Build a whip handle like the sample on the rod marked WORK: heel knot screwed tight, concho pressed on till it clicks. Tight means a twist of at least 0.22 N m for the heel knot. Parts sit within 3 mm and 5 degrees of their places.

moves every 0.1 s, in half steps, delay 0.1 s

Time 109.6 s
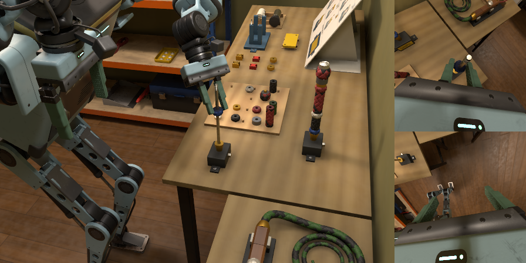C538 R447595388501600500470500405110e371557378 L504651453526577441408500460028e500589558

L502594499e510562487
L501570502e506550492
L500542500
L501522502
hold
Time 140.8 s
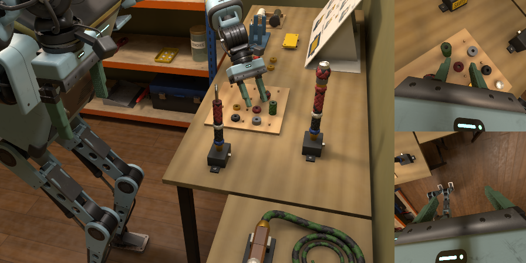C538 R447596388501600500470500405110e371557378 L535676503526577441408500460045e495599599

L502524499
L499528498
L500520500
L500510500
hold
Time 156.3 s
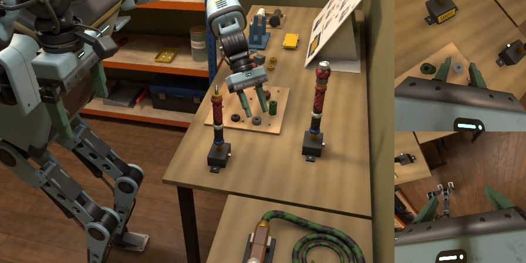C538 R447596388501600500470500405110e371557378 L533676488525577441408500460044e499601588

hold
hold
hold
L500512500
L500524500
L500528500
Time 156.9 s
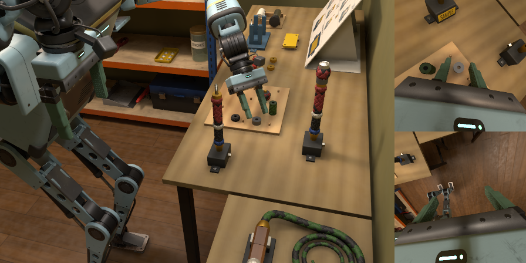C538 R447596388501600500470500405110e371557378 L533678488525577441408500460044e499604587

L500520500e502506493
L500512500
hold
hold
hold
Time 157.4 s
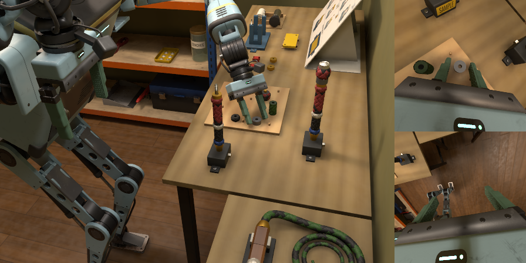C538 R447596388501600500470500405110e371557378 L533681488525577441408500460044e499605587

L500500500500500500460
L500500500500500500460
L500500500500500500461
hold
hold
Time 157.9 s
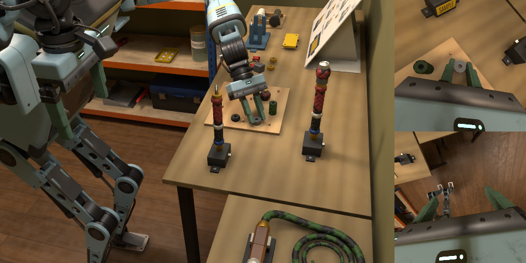C538 R447596388501600500470500405110e371557378 L533681488525577441408500460027e499605587

hold
L500474500
L496446498
L486422483
L473414468e498450488
L464412457e498446481
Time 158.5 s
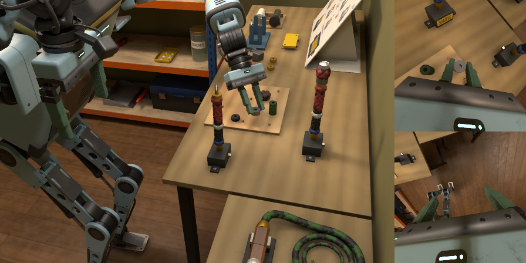C538 R447596388501600500470500405110e371557378 L531667485525577441408500460027e499597587

L459412453e498452473
L459416453e497454471
L461416452e495448465
L462416454
L461414452
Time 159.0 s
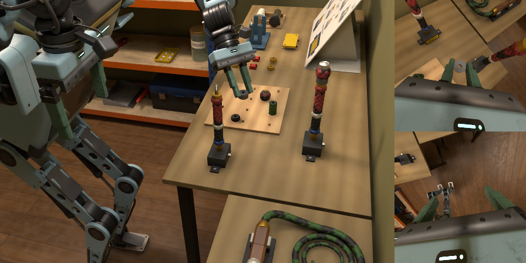C538 R447595388501600500470500405110e371557379 L520643472526577441408500460027e498583579

L459416453
L458418452
L457430447e486456452
L454442444e484456446
L458464449
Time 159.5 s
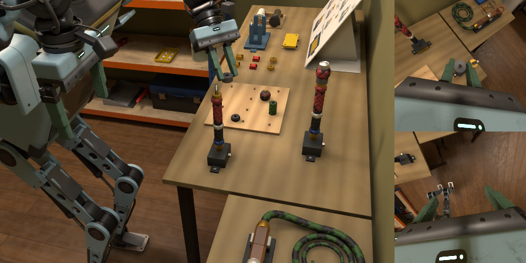C538 R447596388501600500470500405110e371557379 L508623458526577441408500460027e494571567

L468486461
L482500478
hold
hold
hold
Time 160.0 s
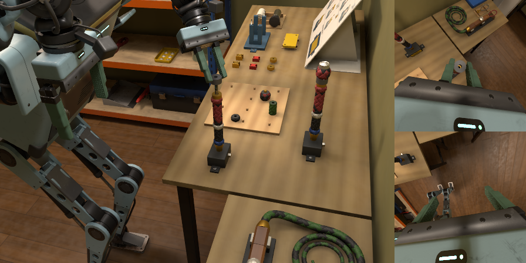C538 R447596388501600500470500405110e371557378 L504622453526577441408500460027e493569561

L500504500
L500510500
L500514500
L500514500
hold
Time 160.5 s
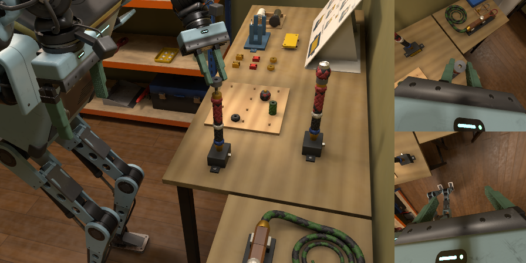C538 R447596388501600500470500405110e371557378 L504624452526577441408500460027e494571561

L500502500
hold
hold
L500516500
L500530500
L500530500
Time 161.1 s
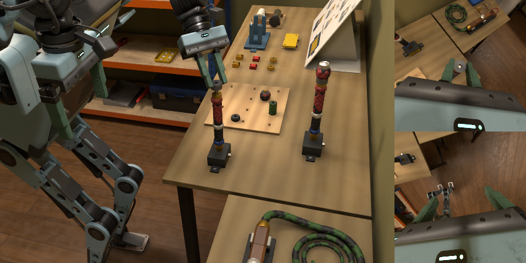C538 R447596388501600500470500405110e371557378 L504628452526577441408500460027e495572561

L500522500
L500512500
hold
hold
L500506500501500502523
hold
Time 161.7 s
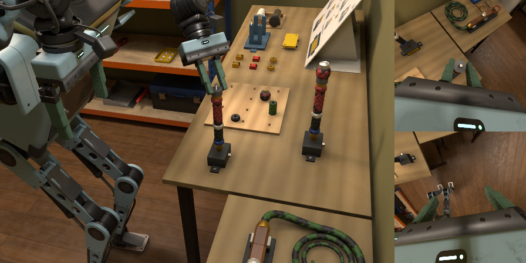C538 R447596388501600500470500405110e371557378 L504630452526576441408500460027e495573561

hold
hold
L498496504
L494478521500498500500
L495466541503494500500e486470537
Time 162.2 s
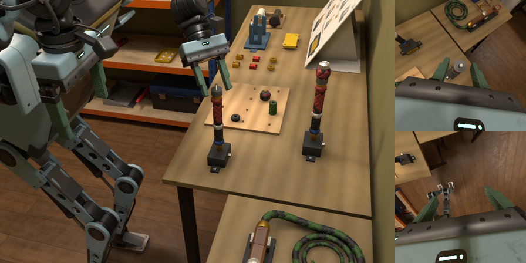C538 R447596388501600500470500405110e371557378 L504630453525577441408500460050e495573562

L515486565509480505500e486472540
L539520585519464510500e491484536
L554546591521456513500e497498528
L557556585521454516500e502508519
L559560584521454519500e506514516
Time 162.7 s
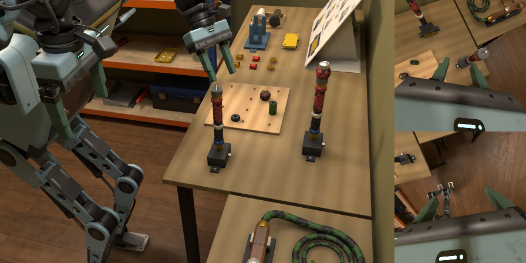C538 R447596388501600500470500405110e371557378 L512633473533585460423500437050e493570571

L557558582519454520500
L554558582516454520500
L554558582515454521500
L554558582512452524500
L552556579509452524500e510530515
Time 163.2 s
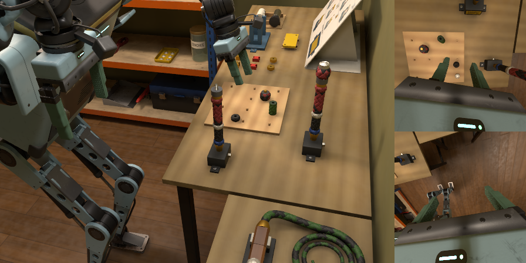C538 R447596388501600500470500405110e371557378 L527649496526596488457500410050e496577576

L552558579508454525500e510532512
L551556577505456525500
L548558574505456525500
L545558567503460523500
L529554541501474514500
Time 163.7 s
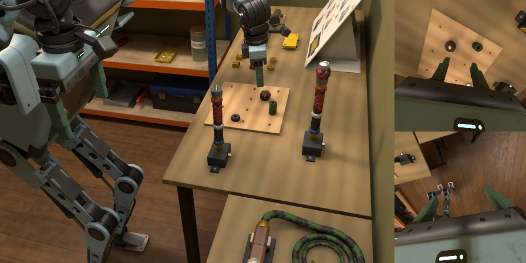C538 R447596388501600500470500405110e371557378 L540665516505600500499500400050e499588579

L512544518499488506500
L504526505
hold
hold
hold
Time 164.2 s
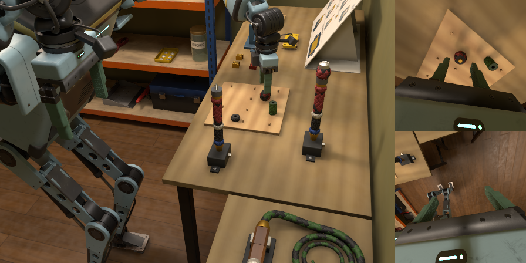C538 R447596388501600500470500405110e371557378 L543673521500600500507500400050e500592579

hold
L502524499
L503546500
L501550502
L501538502
L500524500
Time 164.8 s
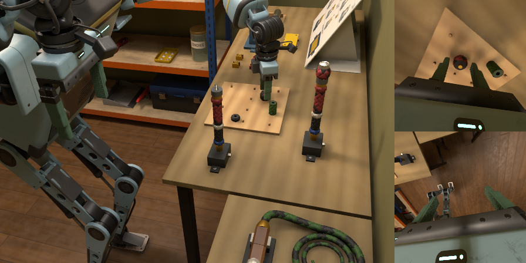C538 R447596388501600500470500405110e371557378 L544681521500600500507500400050e501597578

hold
hold
hold
L500500500500500500460
L500500500500500500460
L500500500500500500460
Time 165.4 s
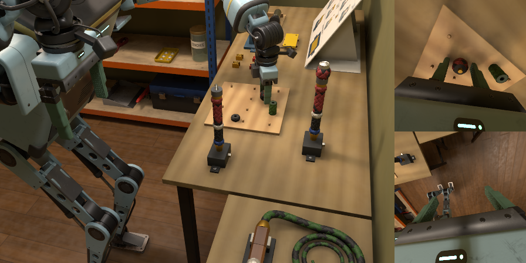C538 R447596388501600500470500405110e371557378 L544683521500600500507500400036e501598578

L500500500500500500464
hold
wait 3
L500472500
L496442495500496500500
L483424470500482500500e494454489
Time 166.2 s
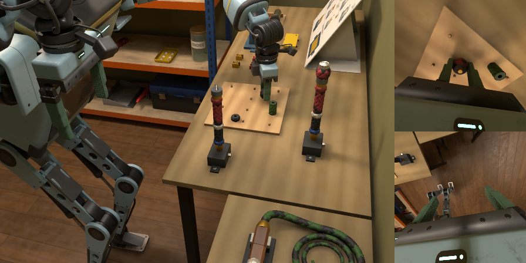C538 R447596388501600500470500405110e371557378 L543677520500600500508500400033e500595579

L466426443500468500500e494450471
L457428429500462500500e494448458
L455434426500458503500
L455434423498458501500
L453436424500458500500
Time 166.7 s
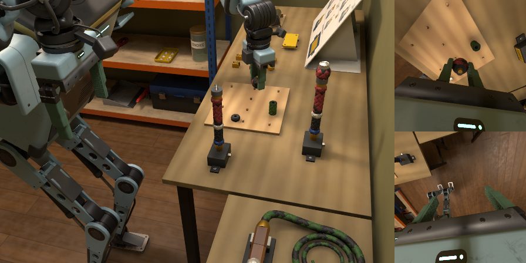C538 R447596388501600500470500405110e371557378 L533658502500600500542500409033e498582568

L453434424500456500500
L456436425498456501500
L456436425498458501500
L456436425500458500500
L455434426500458500500
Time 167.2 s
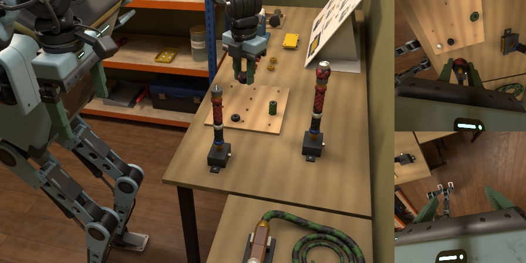C538 R447596388501600500470500405110e371557379 L521640482501600500575500433033e493571553

L453434424500458500500
L455436423498458501500
L456438425498458501500
L455444423500462500500e456478425
L454456422500470500500e454486422
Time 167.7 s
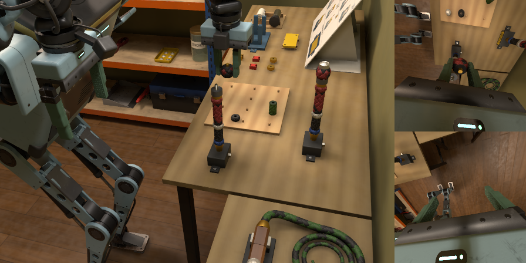C538 R447596388501600500470500405110e371557379 L509623461500600500594500467033e484564534

L460476432500482500500
L471492452
L486504473498498501500
L497510490
L502512496
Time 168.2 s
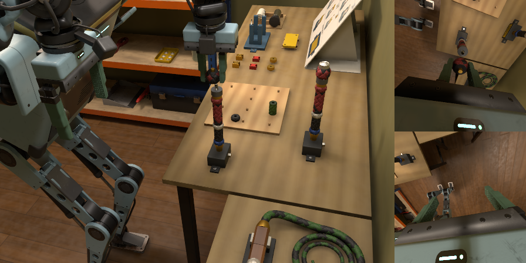C538 R447596388501600500470500405110e371557379 L502621450500600500597500475033e478565523

L502510496
L500506497
L500504500e506506501
L500502500e508510501
Le508510501
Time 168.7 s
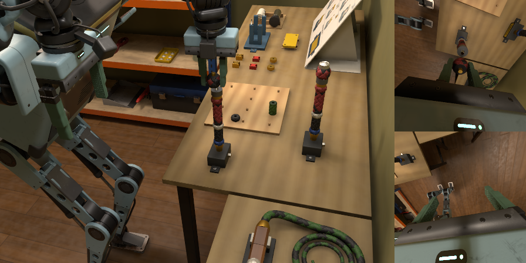C538 R447596388501600500470500405110e371557378 L502623449500600500597500475033e479567523

hold
hold
hold
L503502510
L507502518
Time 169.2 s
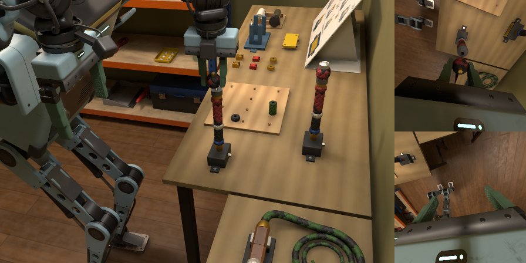C538 R447596388501600500470500405110e371557378 L502623450500600500597500475033e480567524

L508502522
L505502519
L504502515
L502502509
L501506504
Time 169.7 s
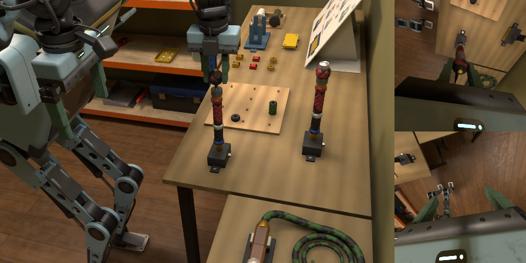C538 R447596388501600500470500405110e371557378 L504623454500600500597500475033e482566528

L500510500
L500512500
L500512500
L500508500
hold
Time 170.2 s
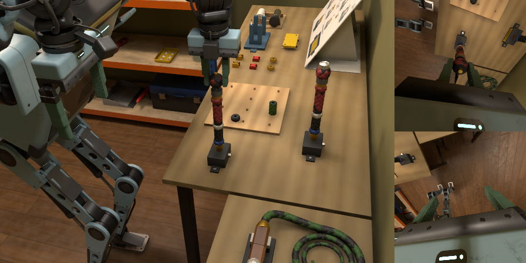C538 R447596388501600500470500405110e371557378 L504626454500600500597500475033e483567528

hold
L500504500500510500500
L500508500500526500500
L502508499502560499500
L503504500500592500500
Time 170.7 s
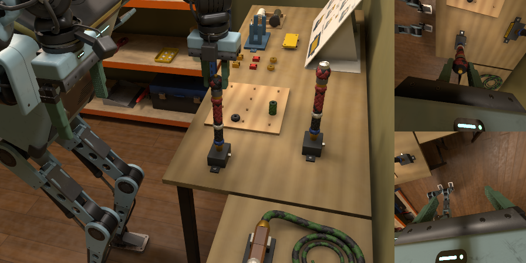C538 R447595388501600500470500405110e371557378 L503627454500600500588500453033e484568529

L503504500500610500500
L503504500502614499500
L503504500499612498500
L503504500500614500500
L503504500499612498500
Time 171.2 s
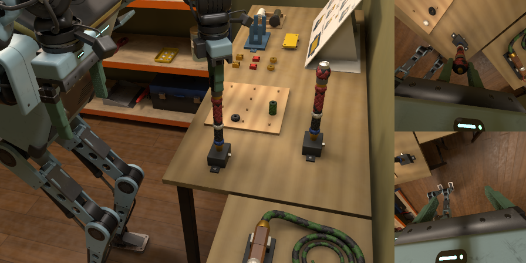C538 R447596388501600500470500405110e371557378 L503627454500600500505501400033e487574529

L502504499499612498500
L502504499499614498500
L502504499499614498500e506510501
L502504499499614498500
L502504499499616498500
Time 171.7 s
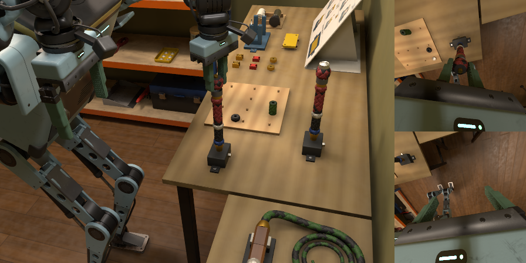C538 R447596388501600500470500405110e371557378 L503627454500600500416500446033e489578529

L502504499499614498500
L502504499499612498500
L502504499499612498500
L502504499499614498500
L502504499499614498500
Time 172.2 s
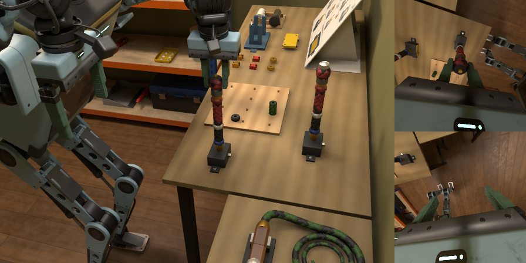C538 R447596388501600500470500405110e371557378 L503627454500600501412500547033e490582529

L502504499499614498500
L502504499499612498500
L500504500499614498500
L500504500500616500500e502506506
L500504500500612500500
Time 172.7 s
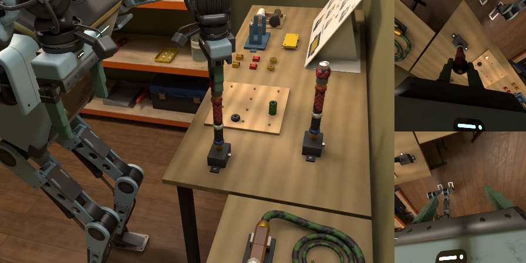C538 R447595388501600500470500405110e371557378 L503627454500600501497499600033e491584529

L501504502500614500500
L501504502500612500500
L501504502500614500500
L501504502500608500500
L501504502500566500500
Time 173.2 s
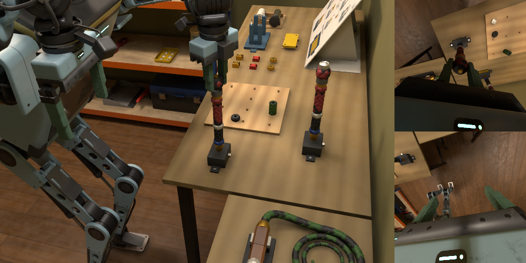C538 R447596388501600500470500405110e371557378 L503627454500600500584500554033e492587529

L501504502500526500500
hold
hold
L501504502500498500512
hold
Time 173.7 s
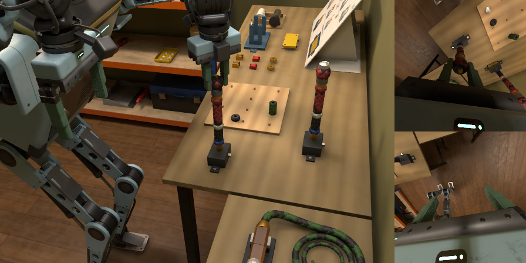C538 R447596388501600500470500405110e371557378 L503627454500600501590500544036e492587529

hold
hold
L500498500500492500500
L500498500500452500500
L500500500500408500500
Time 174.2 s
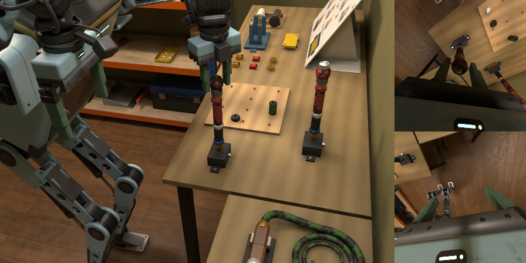C538 R447596388501600500470500405110e371557378 L503627454500600501582500557045e492587529

L500500500498386501500
L500500500498382501500e498486504
L502500499500380500500
L502500499500382500500
L499500498500382500500
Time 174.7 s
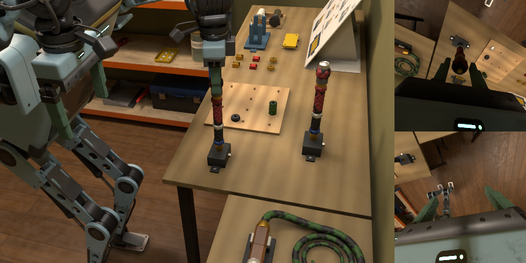C538 R447596388501600500470500405110e371557378 L504628454500600500487500599045e491584529

L500500500500382500500
L500500500500382500500
L500500500498382501500
L500500500498382501500e495482504
L500500500500380500500
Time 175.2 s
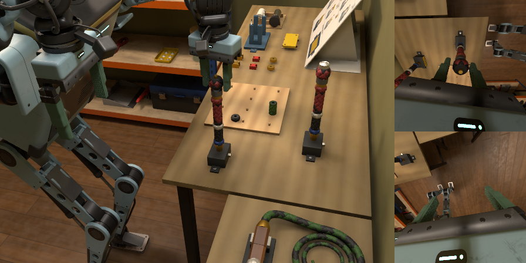C538 R447596388501600500470500405110e371557378 L504628454500600500405500533045e490581530

L500498500500382500500
L499498498500380500500
L500500500500382500500
L500500500500380500500
L500500500500382500500
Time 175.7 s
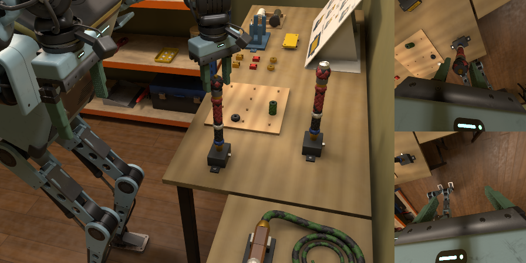C538 R447596388501600500470500405110e371557379 L504627454500600500429500430045e489577529

L500500500500382500500
L500500500498382501500e490476500
L498500501498382501500
L498498501500382500500
L499500498500382500500
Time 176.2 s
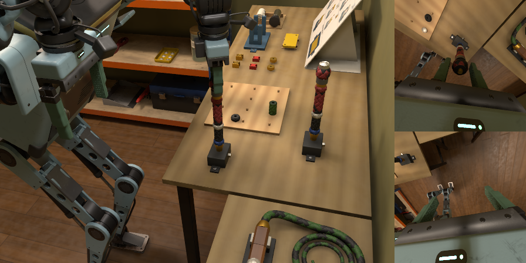C538 R447596388501600500470500405110e371557378 L503627454500600500530500405045e486572529

L500500497500380500500
L500500500501382502500
L500500500498382501500
L500500500500390500500
L500500500500430500500
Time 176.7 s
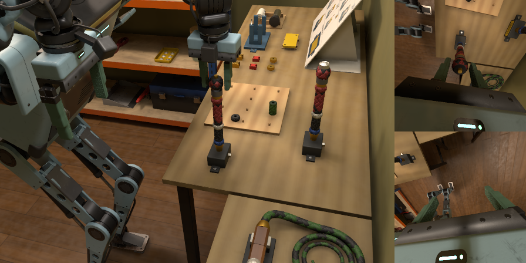C538 R447596388501600500470500405110e371557378 L504627454500600500598500483045e483568528

L500500500
hold
L501500502500500500500
L500500500
L500500500500500500460
L500500500500500500460
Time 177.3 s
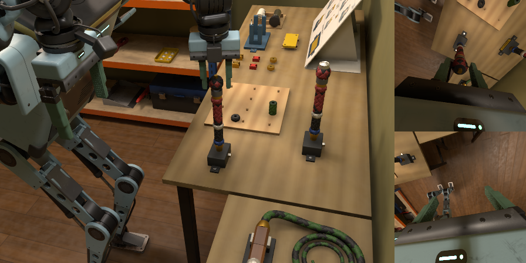C538 R447596388501600500470500405110e371557378 L504627454500600500600500494045e483567528

L500500500500500500460
L500500500500500500466
L500500500500508500500
L500500500500548500500
L500500500500590500500
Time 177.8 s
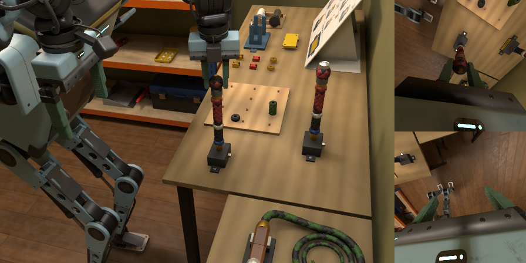C538 R447596388501600500470500405110e371557378 L503627454500600500599500487033e483568528

L500500500500608500500
L501500502500610500500
L503500500500612500500
L503500500502612499500
L503500500499612498500e507510502
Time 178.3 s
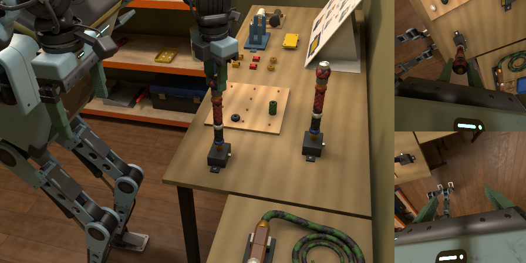C538 R447596388501600500470500405110e371557378 L503627454500600500541500409033e487573529

L503500500499612498500
L503500500500614497500
L503500500499612498500
L503500500499612498500
L503500500499614498500
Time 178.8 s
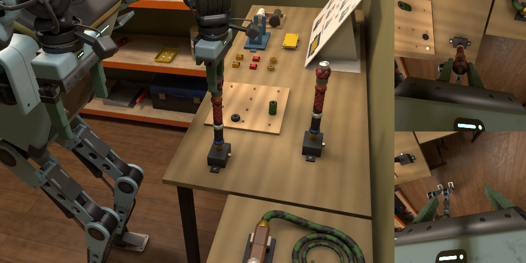C538 R447596388501600500470500405110e371557378 L503627454499600500442500418033e489577530

L503500500499614498500
L502500499499612498500
L502500499499614498500
L502500499499614498500
L502500499499612498500
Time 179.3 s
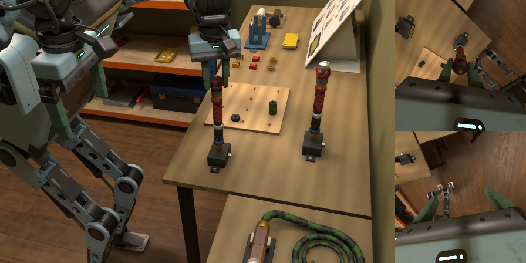C538 R447596388501600500470500405110e371557378 L503628454500600501401500510033e490582529

L502500499499614498500e503506500
L502500499499614498500
L502500499499614498500
L502500499499612498500
L502500499500612500500
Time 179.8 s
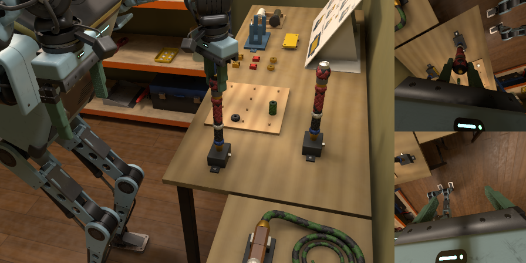C538 R447596388501600500470500405110e371557378 L503628454500600501460499591033e491584529

L502500499500614500500
L503500500500614500500
L501500502500614500500
L501500502500614500500
L501500502500614500500
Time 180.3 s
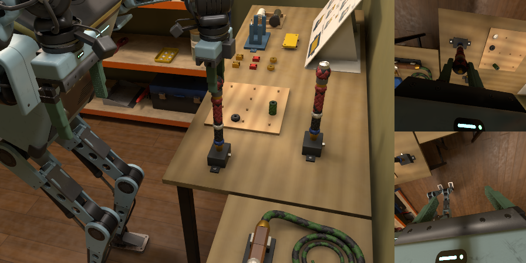C538 R447596388501600500470500405110e371557378 L503628454500600500560499580033e492587529

L501500502500604500500
L501500502500564500500
L501500502500524500500
L501500502500504500500
hold
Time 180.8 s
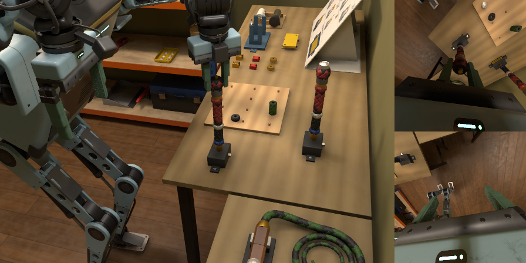C538 R447596388501600500470500405110e371557378 L503628454500600500595500531033e492588529

L501500502500500500512
hold
hold
L500500500
L499500498500492500500
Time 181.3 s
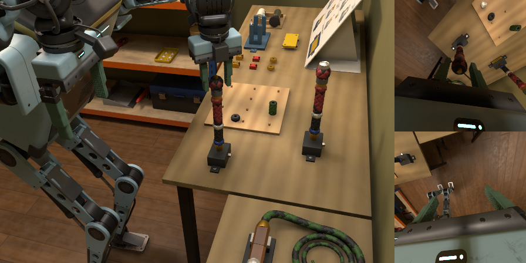C538 R447596388501600500470500405110e371557378 L504628454500600500595500531045e492588529

L499500498500450500500e497488500
L500500500500406500500
L501498502500386500500
L500500500498382501500
L500500500498382501500
